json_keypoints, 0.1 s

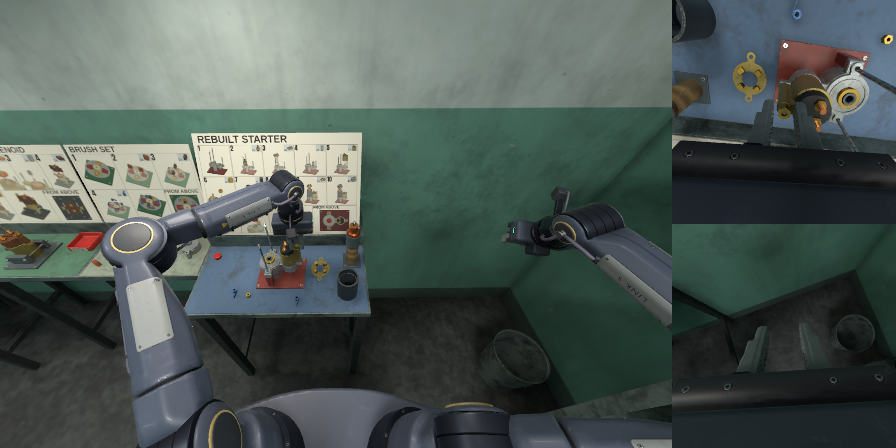R 483 -474 257, 56 -15 -82, -25 -97 0, 33. L 548 123 160, 0 0 -100, -7 100 0, 21. Base. Head 0 45. Camera 54 -1 750, 71 0 -71, 0 -100 0
{"right": {"points": [416.4, -456.9, 355.2, 490.3, -448.5, 257.3, 476.7, -500.3, 257.2]}, "left": {"points": [548.4, 122.6, 279.6, 546.8, 143.2, 159.6, 549.6, 102.1, 159.6]}, "base": [0.0, 0.0, 0.000], "head": [0.002, 0.786]}

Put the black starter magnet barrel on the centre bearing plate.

{"right": {"points": [416.3, -457.0, 355.2, 490.1, -448.6, 257.3, 476.5, -500.3, 257.2]}, "left": {"points": [549.1, 122.9, 281.7, 538.1, 140.6, 161.8, 559.3, 105.3, 161.7]}, "base": [0.0, -0.1, 0.000]}
